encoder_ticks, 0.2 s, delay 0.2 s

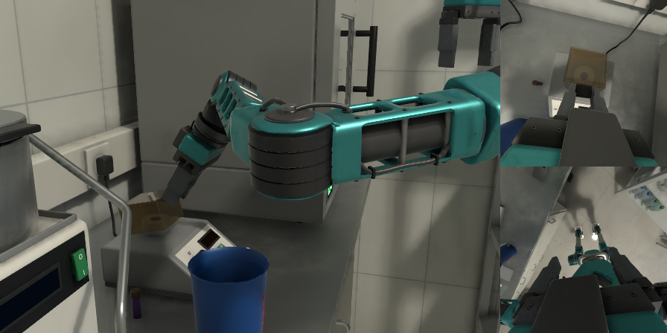R joints 131 12 -83 97 -48 98 -88, 283 22 387, 0 0 -100, 0 -100 0, 94. L joints 26 84 -21 106 -123 81 -116, 447 531 164, 38 37 -85, 70 -71 0, 30. Torso joints 232. Camera -340 798 433, 85 -45 -26, -47 -88 0
3540,2181,1106,3155,1507,3164,1042,94,2341,3002,1805,3255,653,2971,727,30,232

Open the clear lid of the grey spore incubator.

3539,2180,1106,3154,1506,3164,1042,94,2572,2837,1784,3026,586,3108,507,0,232
